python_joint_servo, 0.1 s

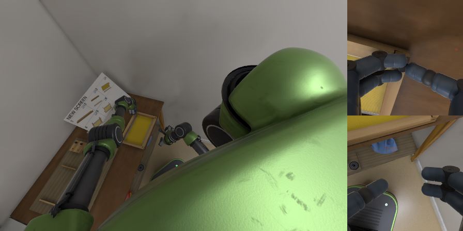R joints -3 -37 131 38 -78 55, 332 -142 911, 58 3 -82, 33 -92 20, 40, tips 0 -29 130, 12 28 130, -12 28 131. L joints -25 49 16 23 -31 145, 677 -77 829, -2 2 -100, 73 -68 -2, 0, tips 0 9 127, 12 -7 128, -12 -10 130. Torso joints 701. Base. Head -37 62. Camera 80 -40 1688, 38 -28 -88, -60 -80 0
right.servo_j([-0.051, -0.647, 2.286, 0.666, -1.362, 0.958])
right.gripper.move(0.040)
right.move_thumb(0.000, -0.029, 0.130)
right.move_index(0.012, 0.028, 0.130)
right.move_middle(-0.012, 0.028, 0.131)
left.servo_j([-0.430, 0.862, 0.284, 0.402, -0.534, 2.537])
left.gripper.move(0.000)
left.move_thumb(0.000, 0.009, 0.127)
left.move_index(0.012, -0.007, 0.128)
left.move_middle(-0.012, -0.010, 0.130)
torso.move(0.701)
base.move(0.000, 0.000, 0.000)
head.move(-0.644, 1.081)

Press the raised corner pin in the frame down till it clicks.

right.servo_j([-0.051, -0.644, 2.288, 0.666, -1.366, 0.961])
right.move_index(0.012, 0.027, 0.130)
left.servo_j([-0.429, 0.808, 0.376, 0.374, -0.577, 2.568])
left.move_thumb(0.000, 0.007, 0.128)
left.move_index(0.012, -0.007, 0.130)
left.move_middle(-0.012, -0.007, 0.129)
torso.move(0.700)
